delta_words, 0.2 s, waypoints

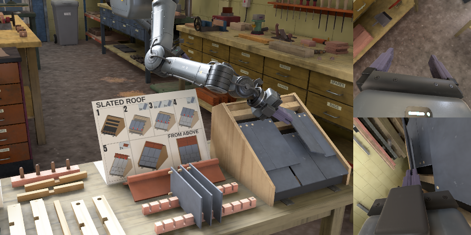R 381 460 1251, 82 56 13, -57 79 22, 4. L 62 531 2350, 66 75 -12, -44 25 -86, 94. Base. Camera 671, 0 35 94, 100 -1 0

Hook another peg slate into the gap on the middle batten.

R down 5 away 3 tipaway 2 cw 1 tipright 1 close 4 L right 1 near 1 tipaway 0 B500500500
